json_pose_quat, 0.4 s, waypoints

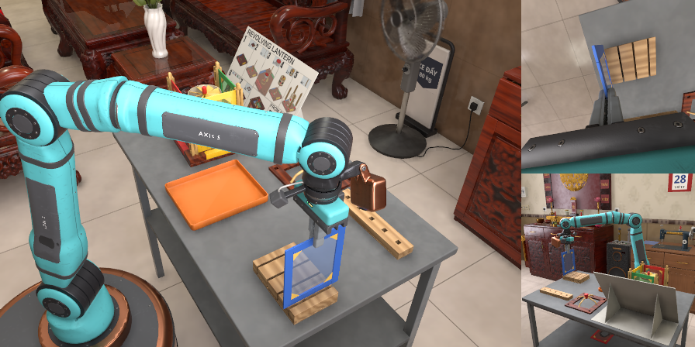R 352 -590 221, 0 0 -100, 31 95 0, 2. Base. Camera -209 -936 918, 58 51 -63, 65 -76 -1
{"arm": {"position": [0.352, -0.590, 0.221], "rotation": [0.002, -0.158, -0.987, -0.001], "gripper": 0.002}, "base": [0.000, 0.000, 0.000]}

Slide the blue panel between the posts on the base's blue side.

{"arm": {"position": [0.406, -0.463, 0.280], "rotation": [0.001, -0.163, -0.987, -0.002], "gripper": 0.000}}
